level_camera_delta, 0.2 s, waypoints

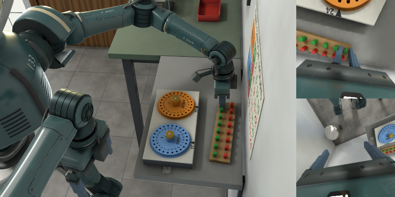R -176 638 403, 0 100 0, 36 0 93, 110. L 172 855 784, 6 100 -1, 18 0 98, 20. Base. Camera 885, -7 72 69, 100 9 0

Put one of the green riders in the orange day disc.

R500500500 L500501500500499500487 B500500500
